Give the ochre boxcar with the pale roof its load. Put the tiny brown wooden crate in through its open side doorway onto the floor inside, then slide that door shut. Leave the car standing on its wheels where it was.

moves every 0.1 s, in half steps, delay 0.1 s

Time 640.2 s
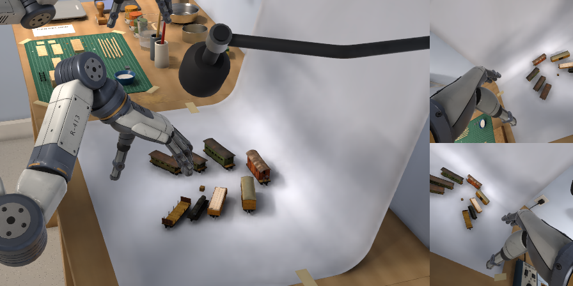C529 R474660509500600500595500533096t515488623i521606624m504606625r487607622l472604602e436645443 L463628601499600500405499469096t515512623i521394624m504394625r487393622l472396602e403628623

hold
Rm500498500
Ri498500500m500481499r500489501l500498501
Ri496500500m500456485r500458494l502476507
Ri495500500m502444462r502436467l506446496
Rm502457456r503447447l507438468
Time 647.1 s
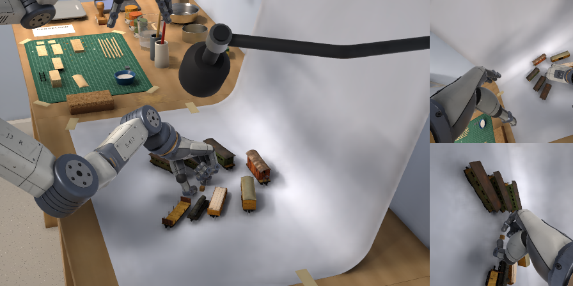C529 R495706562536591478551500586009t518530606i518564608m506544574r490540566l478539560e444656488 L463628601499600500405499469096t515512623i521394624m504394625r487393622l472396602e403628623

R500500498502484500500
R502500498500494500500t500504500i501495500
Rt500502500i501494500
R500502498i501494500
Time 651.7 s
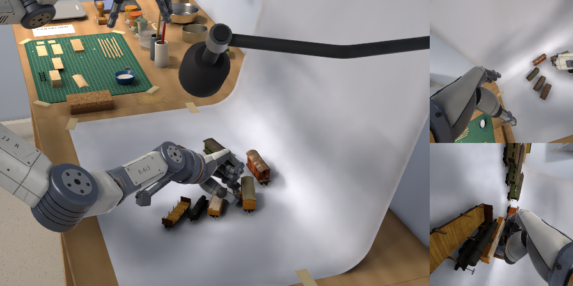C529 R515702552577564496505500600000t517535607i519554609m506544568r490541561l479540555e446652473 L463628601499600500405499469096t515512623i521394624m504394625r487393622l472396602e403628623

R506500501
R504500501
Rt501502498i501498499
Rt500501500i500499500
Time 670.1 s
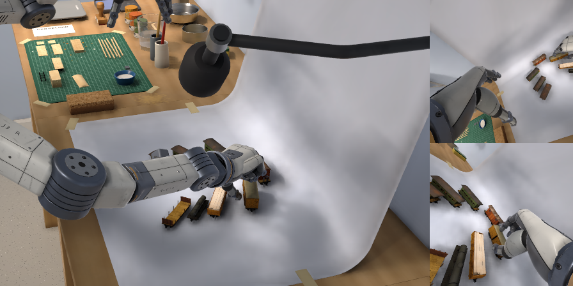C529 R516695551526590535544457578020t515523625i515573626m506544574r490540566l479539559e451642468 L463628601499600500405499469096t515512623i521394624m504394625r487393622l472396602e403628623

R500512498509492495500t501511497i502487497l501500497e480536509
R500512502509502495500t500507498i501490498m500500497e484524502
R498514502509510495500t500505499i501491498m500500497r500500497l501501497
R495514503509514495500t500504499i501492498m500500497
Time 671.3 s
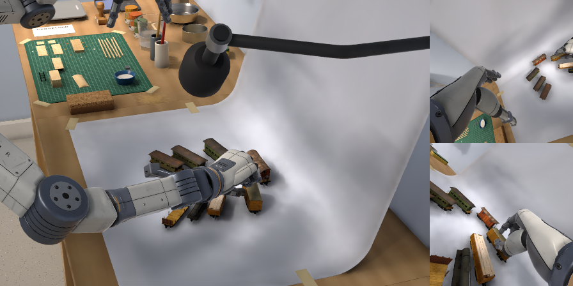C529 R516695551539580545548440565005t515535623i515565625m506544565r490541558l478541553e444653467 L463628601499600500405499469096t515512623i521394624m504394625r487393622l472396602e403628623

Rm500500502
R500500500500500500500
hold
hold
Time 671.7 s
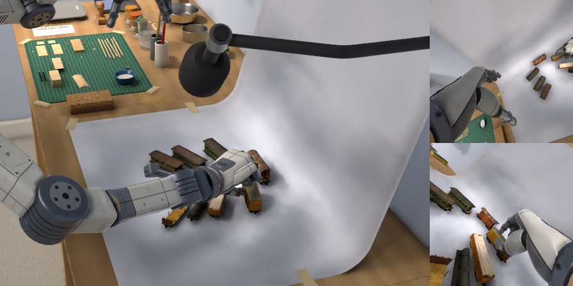C529 R516695551540580545548440564004t515535622i515563624m506544567r490542559l478541554e444652466 L463628601499600500405499469096t515512623i521394624m504394625r487393622l472396602e403628623

hold
hold
hold
R498504502t500499501i500497500m500500501r500500501l501500501
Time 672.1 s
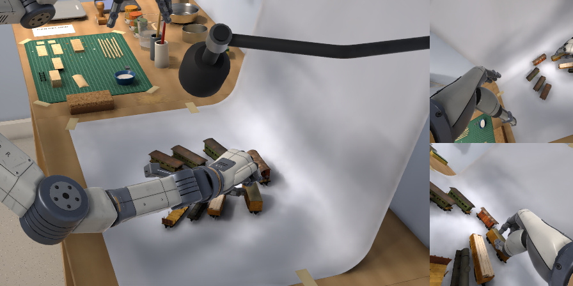C529 R516695551540580545548440564004t515535622i515563624m506544567r490542559l478541554e444652466 L463628601499600500405499469096t515512623i521394624m504394625r487393622l472396602e403628623

R496504501t500497501i500499500m500500502r500499503
R494502501t500494502i500502501m500501504r500498504l500500502
R494500499t500494501m500501504r500498504l501498503
R494494499i500502501m500501504r500499503l501498503
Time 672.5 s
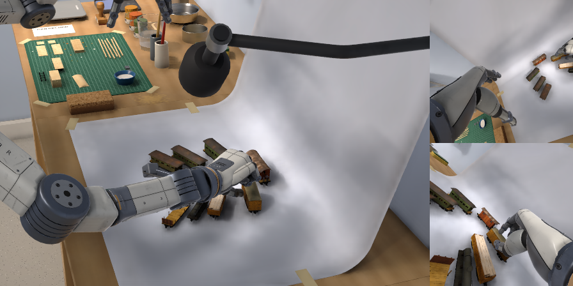C529 R515695551539580545548440565008t515531624i515565625m506544569r490540562l478540555e444651466 L463628601499600500405499469096t515512623i521394624m504394625r487393622l472396602e403628623

R492488501r500500502l501499503
R492480501m500500502r500500502l500500502
R490476498t500495500i499505499r500501501
R490468497500500498500t500493500i500506499m500499501l500500501
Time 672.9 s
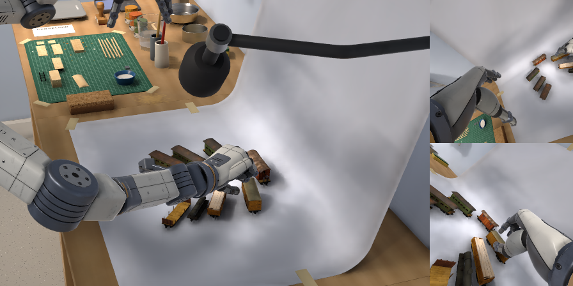C529 R514692551539580545548441565012t515528624i515566626m506545573r490540565l479539559e448644463 L463628601499600500405499469096t515512623i521394624m504394625r487393622l472396602e403628623

R488462498t500495500i500504499m500499501
R490458500t500486500i500514500
R492456501t500480500i499519500
R488450500
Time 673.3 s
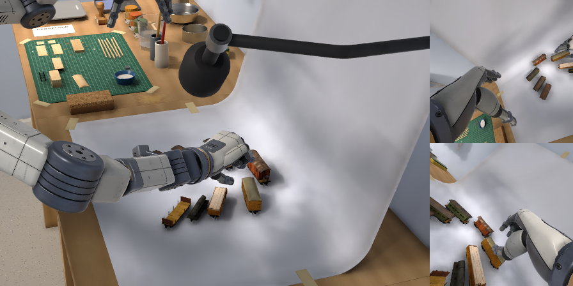C529 R511684551540580545548440564028t515517624i515577625m506544574r490540566l479539559e452634460 L463628601499600500405499469096t515512623i521394624m504394625r487393622l472396602e403628623

R482444499i500509500
R476442500
R474444500
R478456499
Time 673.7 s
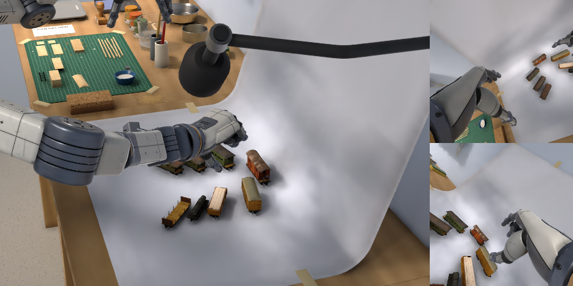C529 R507672551540580545548440565049t515503624i515590625m506544574r490540566l479539559e454621457 L463628601499600500405499469096t515512623i521394624m504394625r487393622l472396602e403628623

R486470500
R492486501
hold
R500500500
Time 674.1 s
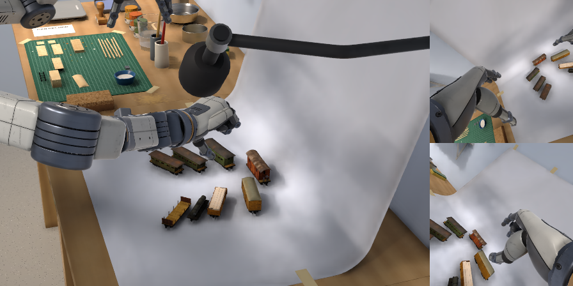C529 R504667550539580545548441565050t515502624i515590625m506544574r490540566l479539559e454615455 L463628601499600500405499469096t515512623i521394624m504394625r487393622l472396602e403628623

hold
hold
hold
hold
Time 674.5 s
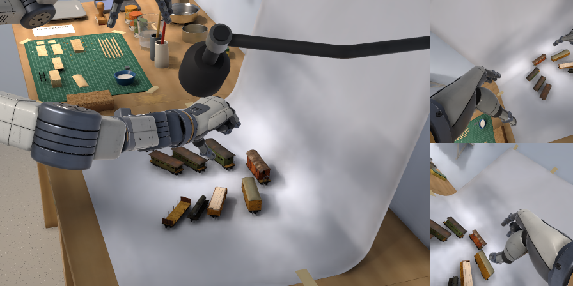C529 R504667550539580545548441565050t515502624i515590625m506544574r490540566l479539559e454615455 L463628601499600500405499469096t515512623i521394624m504394625r487393622l472396602e403628623

hold
hold
hold
hold
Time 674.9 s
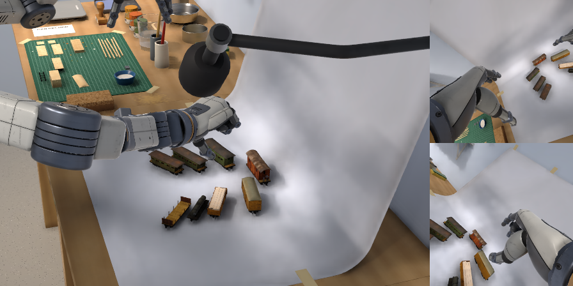C529 R504667550539580545548441565050t515502624i515590625m506544574r490540566l479539559e454615455 L463628601499600500405499469096t515512623i521394624m504394625r487393622l472396602e403628623

done
